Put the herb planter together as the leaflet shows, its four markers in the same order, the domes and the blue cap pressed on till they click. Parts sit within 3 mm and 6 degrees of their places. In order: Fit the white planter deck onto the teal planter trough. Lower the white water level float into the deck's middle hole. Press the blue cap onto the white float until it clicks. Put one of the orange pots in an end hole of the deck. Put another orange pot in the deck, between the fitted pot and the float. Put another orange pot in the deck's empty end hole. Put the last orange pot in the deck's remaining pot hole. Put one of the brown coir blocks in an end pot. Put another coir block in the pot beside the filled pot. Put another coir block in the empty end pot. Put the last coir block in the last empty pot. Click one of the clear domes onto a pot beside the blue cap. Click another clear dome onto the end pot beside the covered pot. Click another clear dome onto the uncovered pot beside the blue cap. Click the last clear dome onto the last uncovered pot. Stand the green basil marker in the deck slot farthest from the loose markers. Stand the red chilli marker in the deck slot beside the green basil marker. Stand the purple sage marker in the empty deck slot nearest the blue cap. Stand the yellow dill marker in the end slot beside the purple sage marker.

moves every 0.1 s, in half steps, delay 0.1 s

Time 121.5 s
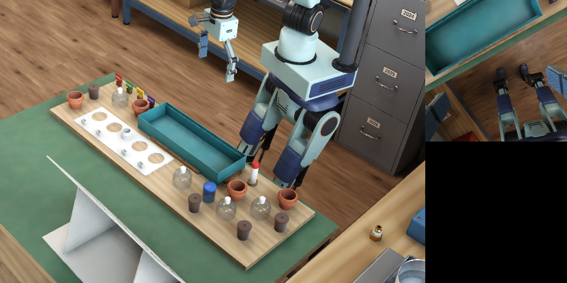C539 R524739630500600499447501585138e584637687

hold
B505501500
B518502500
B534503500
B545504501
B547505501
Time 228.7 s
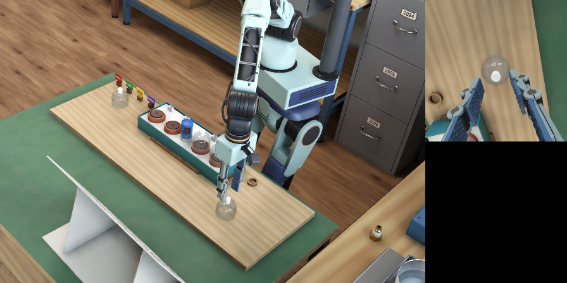C539 R537777539501600499430500428043e549671619

R500542500
R500528500
R501514502
R500504500
hold
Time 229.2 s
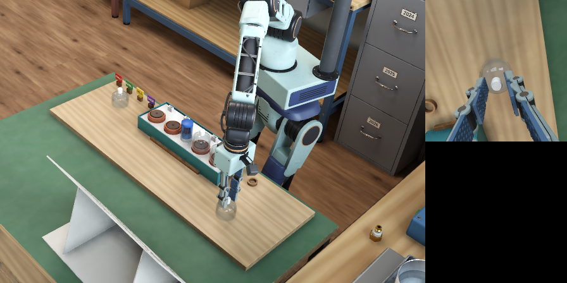C539 R538784539501600499430500428029e548674617

R500498500500500500471
hold
hold
hold
hold
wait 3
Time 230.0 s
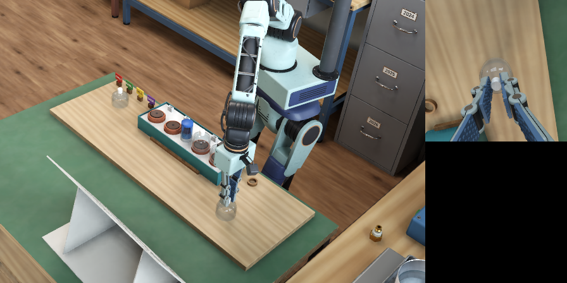C539 R538784539501600499430500428015e548674617

hold
hold
R497484503
R493466509
R485448528
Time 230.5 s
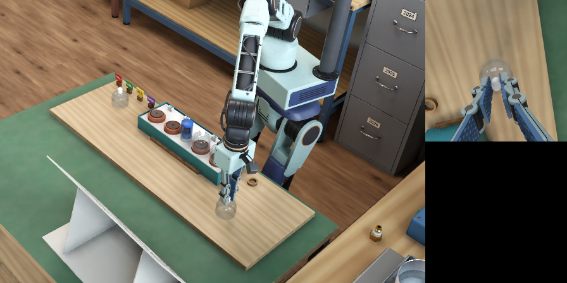C539 R537780539501600499430500428015e548672619

R476438548
R469432562
R465434568
R461436574
R458438577
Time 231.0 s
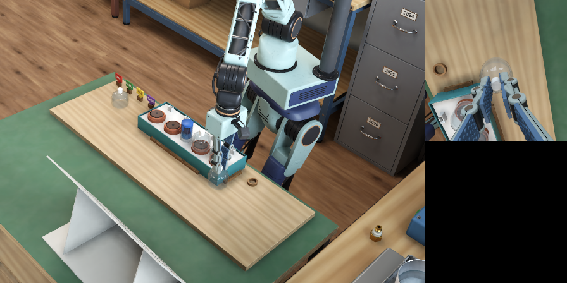C539 R528762556500600498430499428015e547657635

R457442580
R457446580
R458450582
R455454585
R455460585
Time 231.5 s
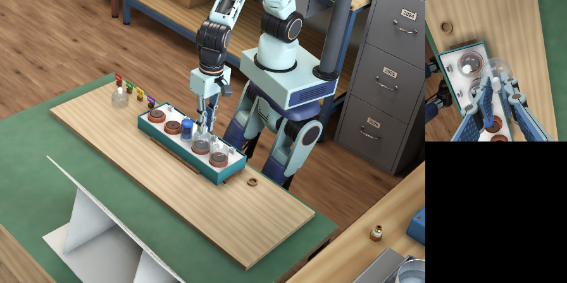C539 R516748578500600498431499428015e550645654

R452464589
R453474588
R452486589
R452504589
R455524585
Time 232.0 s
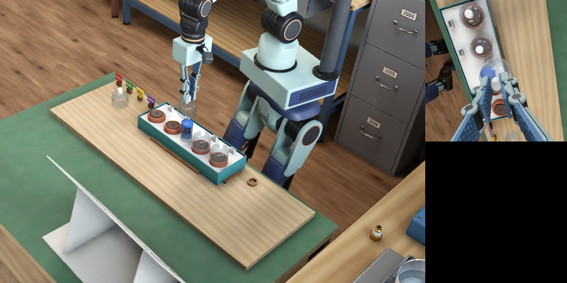C539 R503743602500600498431499428015e554640667

R463552573
R469572558
R480578536
R490572517
R496554506
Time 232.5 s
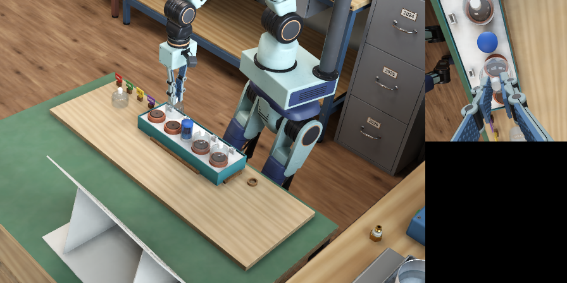C539 R495761616501600499430500428015e548642668

R499536503
R500518500
hold
hold
hold
R500506500
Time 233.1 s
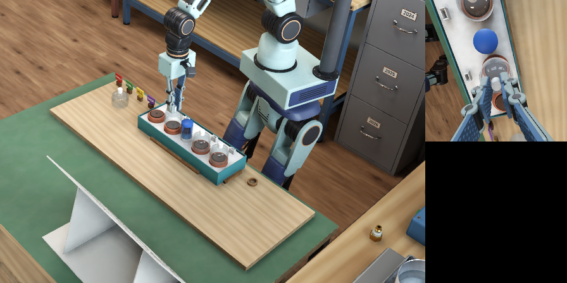C539 R495766616500600499430499428015e546643667

R500512500
R500514500
R500512500
R500510500
R500512500
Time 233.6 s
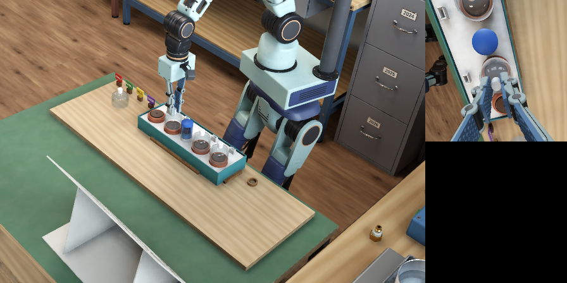C539 R495769616500600499430499428015e544644666

R500514500
R500514500
R500518500
R500522500
hold
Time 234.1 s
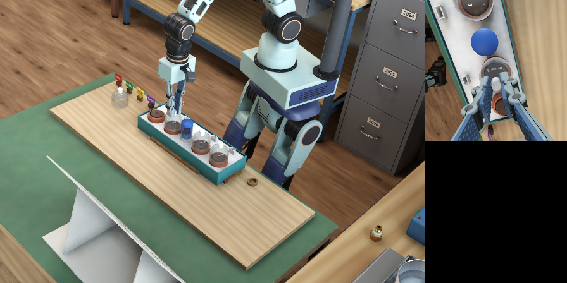C539 R495770616500600499430499428015e543644665

hold
R500510500
R501502502
R501500502
hold
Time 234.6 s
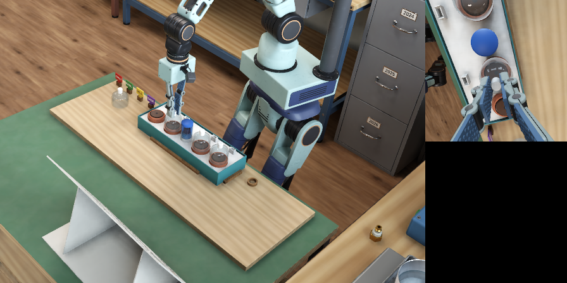C539 R495770616500600499430499428015e544644665

R500500500
hold
R500500500500500500510
R500500500500500500509
hold
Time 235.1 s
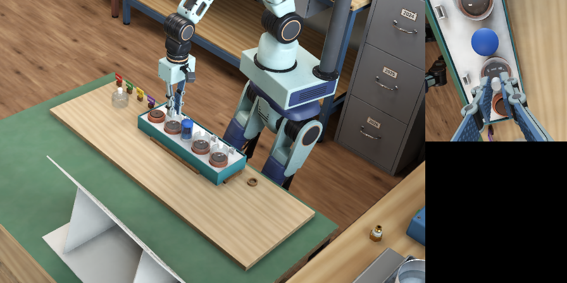C539 R495770616500600499430499428023e544644665

hold
hold
hold
R500484500
R497468503
R483464516
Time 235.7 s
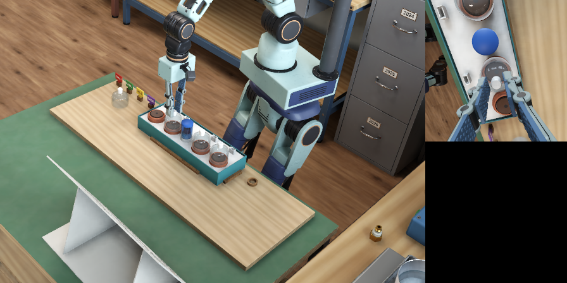C539 R495767616500600499430499428024e545643666

R466472533500500500507
R446488552
R429498565499500498511
R423508572
R420512575500500500506e465514510
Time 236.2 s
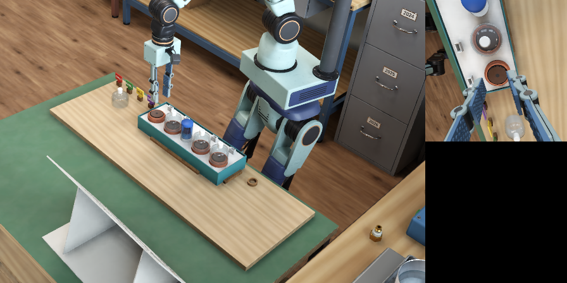C539 R479763631501600498430499428036e541644671

R421516577e461518511
R420518575
R423522572
R425526571
R435528563
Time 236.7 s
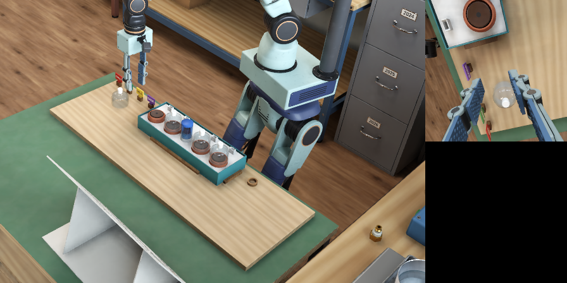C539 R458769651501600498431499428042e528651676

R444528555
R461526537
R480524519
R492514507
hold
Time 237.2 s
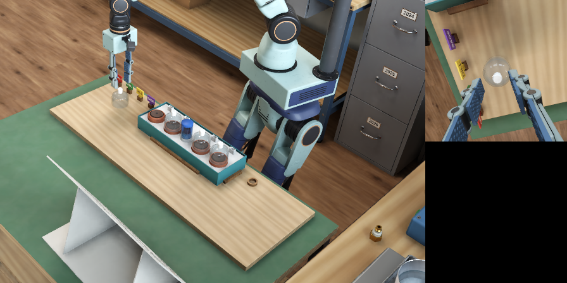C539 R449776660501600498431499428042e520656679

hold
hold
R497520499501500502493
R496540501501500502487
R498542501
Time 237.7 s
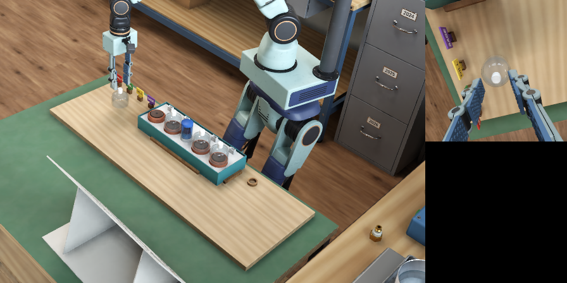C539 R448780660499600499430499428032e518658678

R500528500
R502514499500500500500
hold
hold
R500500500500500500471
hold
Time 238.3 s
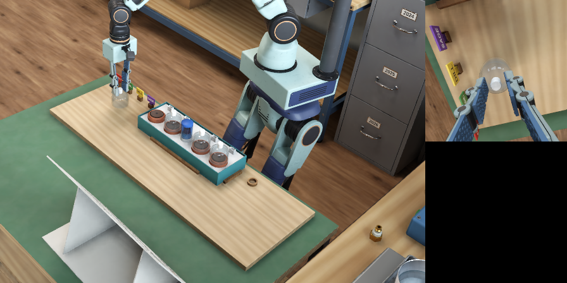C539 R448784660500600499430499428029e516659678

hold
hold
hold
hold
hold
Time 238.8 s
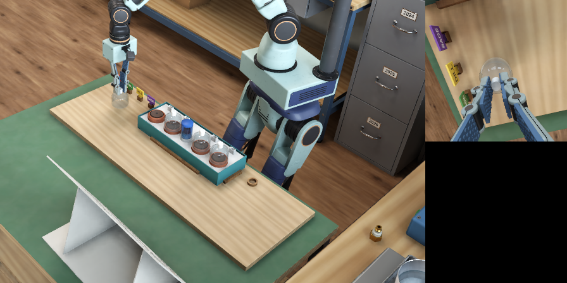C539 R448784660500600499430499428014e516659678

hold
R500484500
R503468497
R517450484
R533444469
R549442455
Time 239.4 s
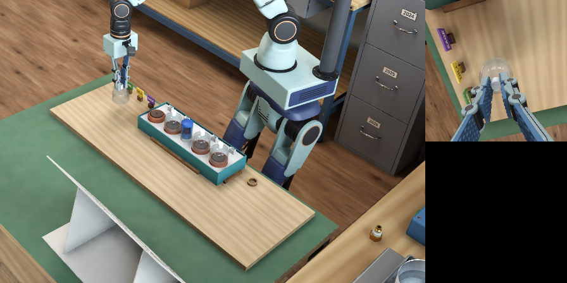C539 R450776658499600499430499428014e523654678

R557450444
R563460438
R567470436
R570478433
R567486436
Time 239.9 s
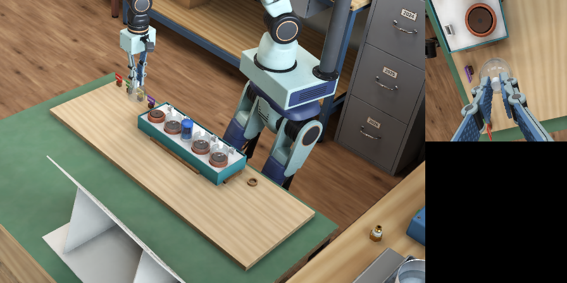C539 R468764642499600499430499428014e537646673

R557496444
R550506452
R534514467
R519516482
R508510493
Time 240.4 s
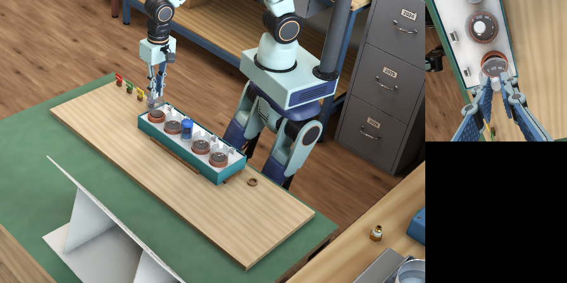C539 R481765629500600499431499428014e541644670

hold
R500500500
hold
hold
R500506500
R500514500
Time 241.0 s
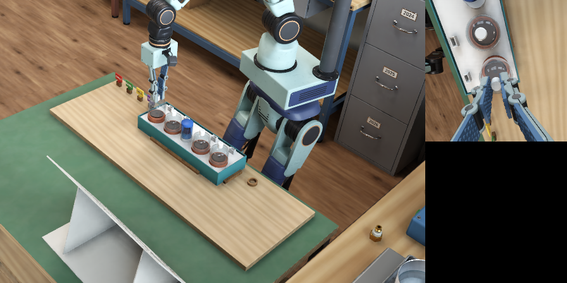C539 R481766629500600499431499428014e541644670

R500514500
R500512500
R501510502
R501512502
R501512502
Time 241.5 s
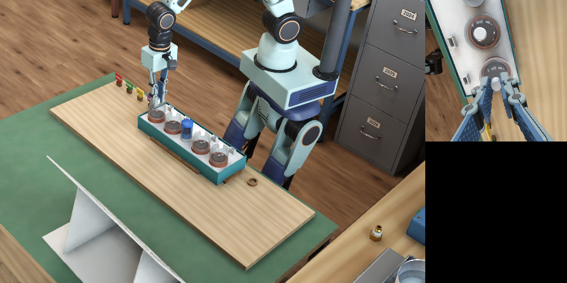C539 R481769629500600499431499428014e539645669

R500514500
R500518500
R500522500
R500522500
hold
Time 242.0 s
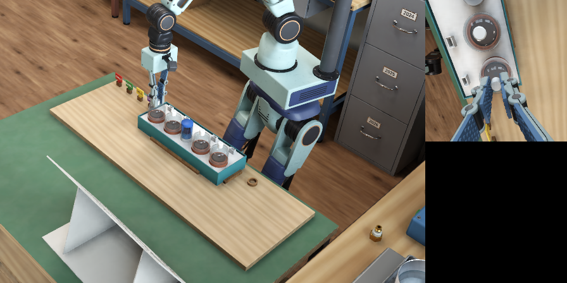C539 R481770629499600499430499428014e539645669

R500510500
R500502500
R500500500
hold
hold
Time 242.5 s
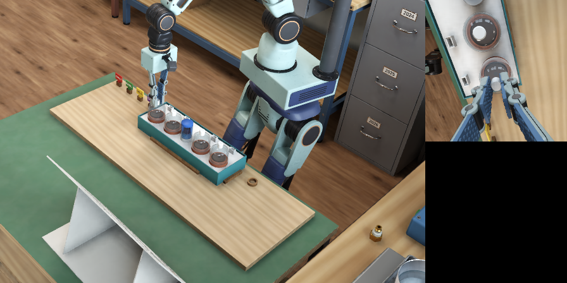C539 R481770629500600499430499428014e539645669

R503500501
hold
hold
hold
R500500500500500500510
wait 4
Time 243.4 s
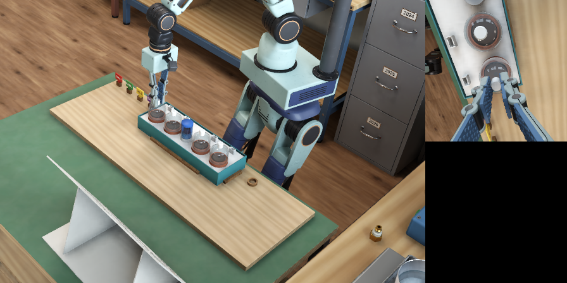C539 R482770629500600499430499428014e539645669

hold
hold
hold
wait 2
R500486500
R499470503
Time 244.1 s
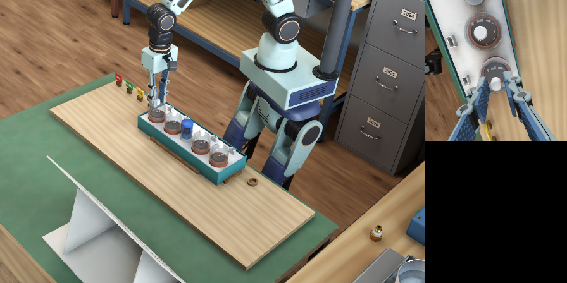C539 R482770629500600499430499428025e540645669

R493466514
R482476531
R470490553
R460502572
R452512584
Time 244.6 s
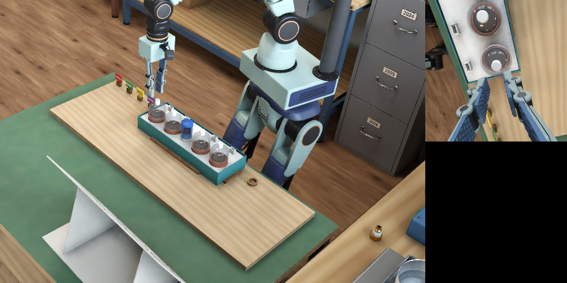C539 R477764638500600499431499428025e540644674

R451520587
R452524584
R450526585
R452530584
R456534578e462522518
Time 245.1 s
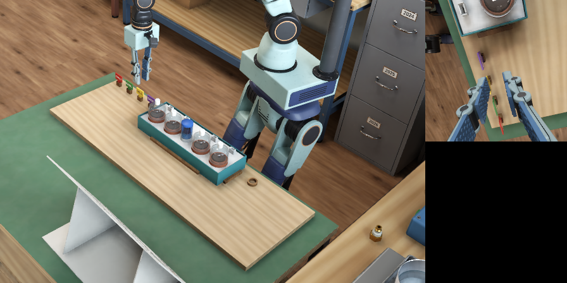C539 R464769659500600499431499428025e533647680

R461534570
R468534554
R480530536
R490522519
R497512508
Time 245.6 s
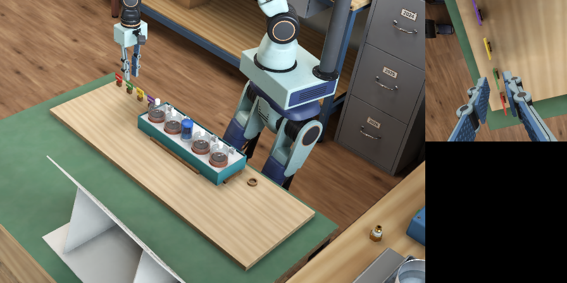C539 R454779676500600499430499428025e523653685

hold
hold
hold
R500516500500500500497
R498532501499502498494
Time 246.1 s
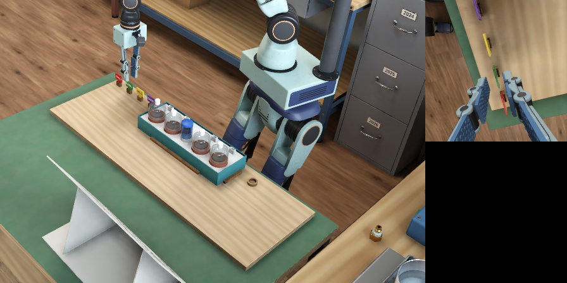C539 R454780677499600499430499428025e523653685

R498536501
R497530499500500500496
R500522500
R500516500
R500510500
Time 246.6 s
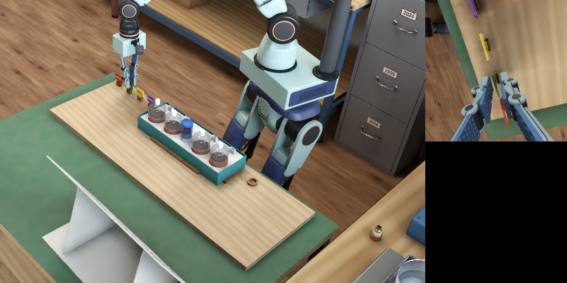C539 R454788677500600499430499429014e518658685

hold
hold
R500498500500500500485
hold
R500500500
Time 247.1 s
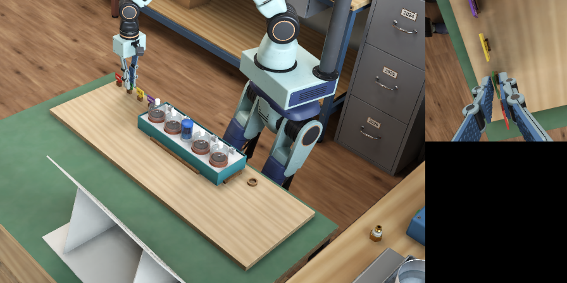C539 R454789677500600499430499429008e518658685

hold
hold
hold
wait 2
R500482500
R501464497
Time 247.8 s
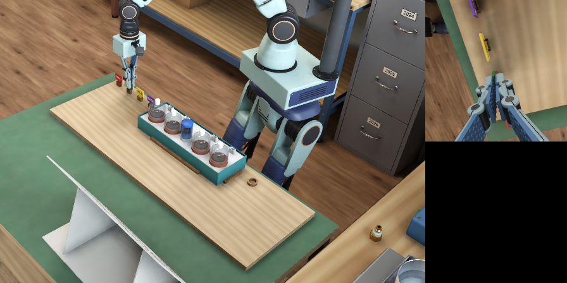C539 R454788677500600499430499429002e518657685

R510446492
R520438481
R542442459
R562454440
R572466428
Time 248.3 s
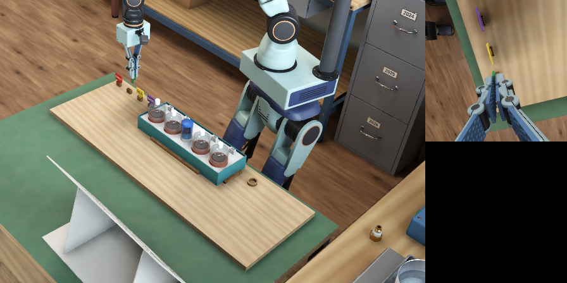C539 R461774670499600499430499429002e531648682

R575474424
R578480425
R580484425
R577488424
R579490423
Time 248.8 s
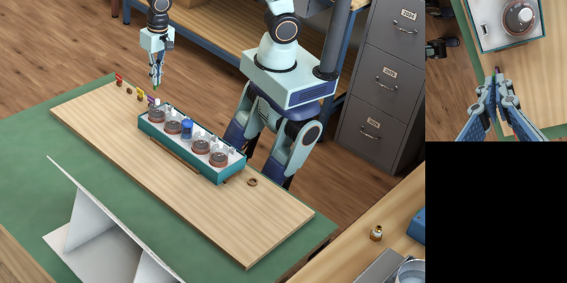C539 R482767650499600499430499429002e546641677

R577492424
R578496425
R577498424501500497500
R577498424
R577500424
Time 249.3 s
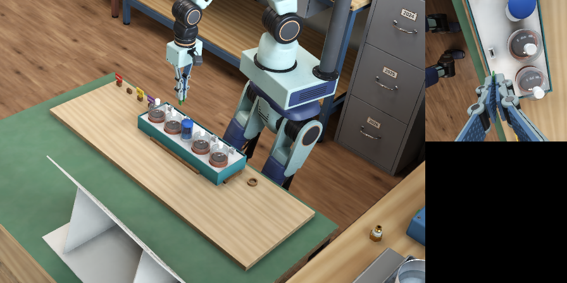C539 R504766629500600500430500429002e555639673

R576502426
R577502424
R577504424
R577508424
R575510424
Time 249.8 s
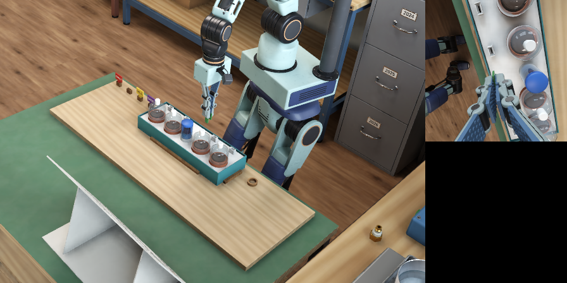C539 R525766608500600501430501429002e558639666

R569512431
R557514444
R540518460
R524516475
R509510490
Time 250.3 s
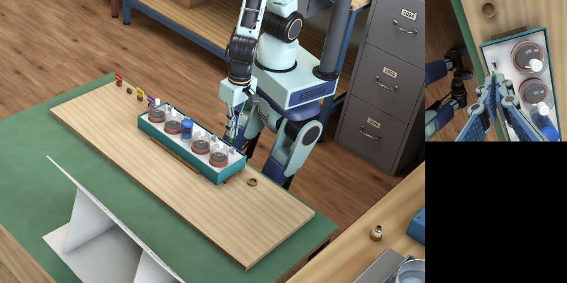C539 R541771593501600501430501429002e556642657

hold
hold
hold
R500500500
R500502500
R500508500498500501500
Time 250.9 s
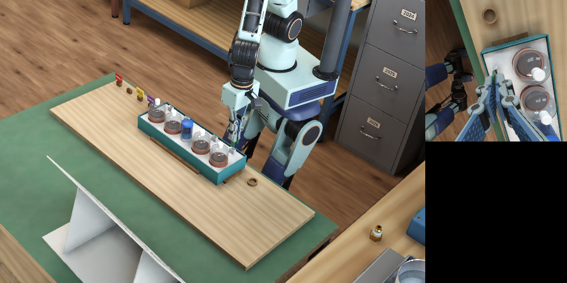C539 R542771592501600500430501429002e556642657

R502512499
R502512499
R500512500
R498516501
R498518501
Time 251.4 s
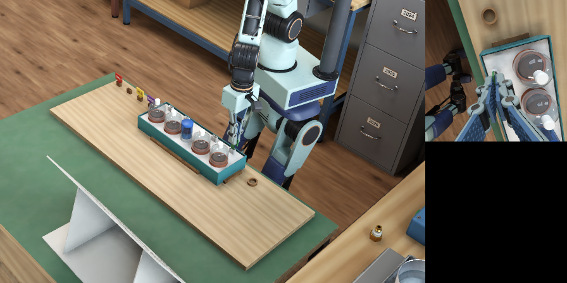C539 R542775592501600499430500429002e555643655

R500518500
R500512500
hold
hold
R498502501500500500510
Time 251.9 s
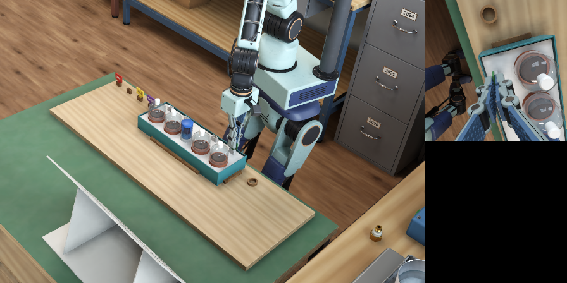C539 R542778592501600499430500429002e554644653

R500502500500500500507
hold
hold
hold
hold
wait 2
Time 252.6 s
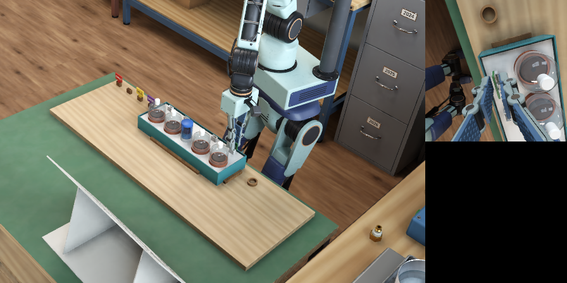C539 R542778592501600499430500429013e554644653

hold
hold
R500482500
R497464503
R486458514
R472462526
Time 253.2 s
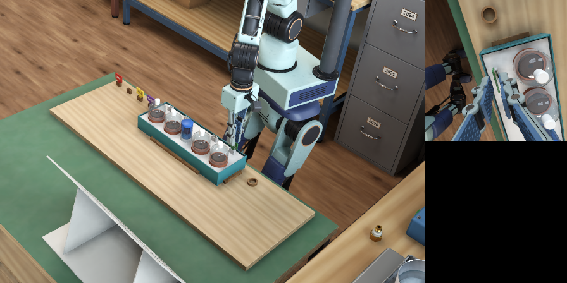C539 R541772594501600499430500429013e556642658

R452472547
R434478566502500499503
R424486578
R421490577500500500505
R421494577
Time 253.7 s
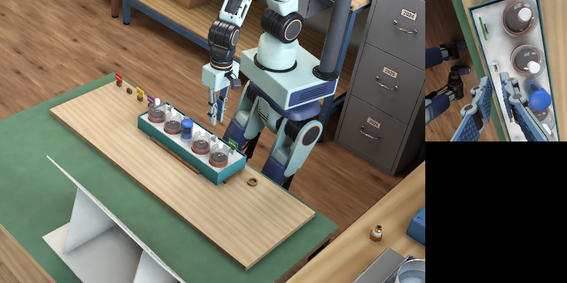C539 R523766611501600499430500429019e558639669

R423496576
R419498578
R419498578503500501504
R423500576
R423502576
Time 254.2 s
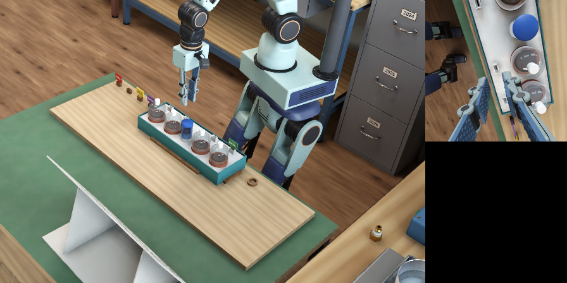C539 R501765632501600499430500428023e554639674

R423504576
R419504578501500502503
R419506578
R419508578
R421510577
